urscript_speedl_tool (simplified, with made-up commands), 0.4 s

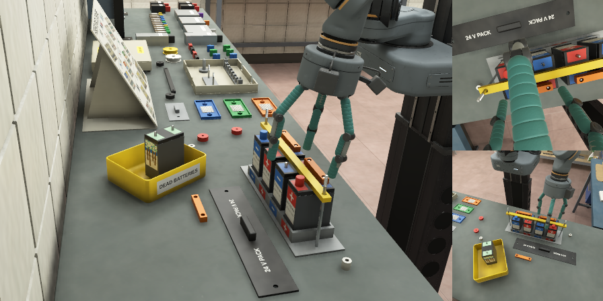R 157 423 828, -17 99 -4, -70 -9 71, 110. Camera 561, 2 45 90, 100 -4 0

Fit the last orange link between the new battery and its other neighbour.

speedl(in_tool([0.086, 0.105, -0.017, 0.00, 0.00, 0.00]), a=5)
rq_move(35)
